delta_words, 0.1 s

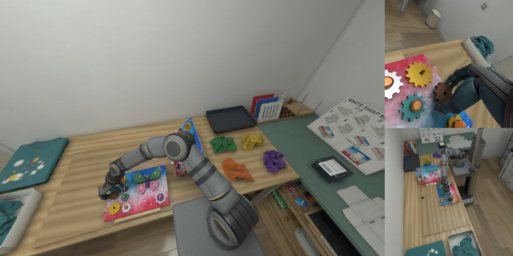R -395 692 204, 0 100 0, -90 1 -43, 40, tips 12 12 104, 18 64 105, 3 64 105. Base. Camera 748, 0 72 69, 100 0 0

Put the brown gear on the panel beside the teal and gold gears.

R down 7 close 15t502520497i499488498m501493499
